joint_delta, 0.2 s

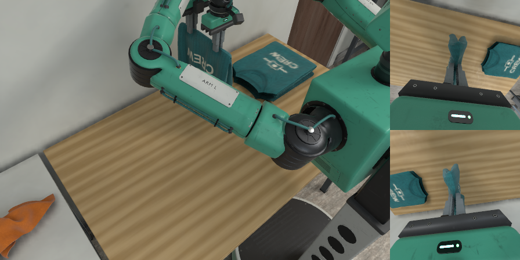R joints 108 -4 -83 78 -74 99 -102, 508 162 398, -1 1 -100, -11 99 1, 6. L joints 107 32 -87 83 102 -103 -121, 644 175 399, 0 0 -100, 11 -99 0, 8. Torso joints 662. Base. Camera -154 692 989, 53 -36 -77, -55 -83 0

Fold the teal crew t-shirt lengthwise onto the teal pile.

R500500500500500500500498 L500500500500500500500497 B500500500
